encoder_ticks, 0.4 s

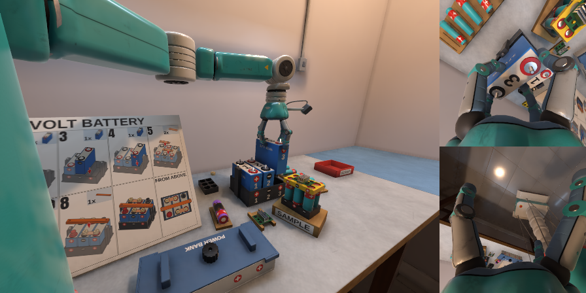R joints 98 98 -80 122 112 -91 -100, 351 -375 284, -1 0 -100, -82 58 0, 126, tips 0 -75 122, 96 0 108, 0 74 123, -98 0 106. L joints 85 48 -74 62 -87 89 -80, 595 286 174, 1 0 -100, -36 -93 -1, 103, tips 0 55 123, 24 0 123, 0 -61 123, -24 0 123. Torso joints 439. Base. Head 46 14. Camera 144 67 282, 67 70 -25, 72 -70 0
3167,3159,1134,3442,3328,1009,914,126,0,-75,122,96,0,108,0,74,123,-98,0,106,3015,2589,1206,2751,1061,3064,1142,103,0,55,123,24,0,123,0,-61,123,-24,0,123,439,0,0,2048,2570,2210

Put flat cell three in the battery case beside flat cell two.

3166,3160,1134,3442,3327,1011,914,126,0,-75,122,98,0,106,0,76,122,-98,0,106,2978,2583,1197,2760,1044,3023,1148,88,0,6,107,-22,-1,83,0,5,102,22,-1,83,439,0,0,2048,2569,2210
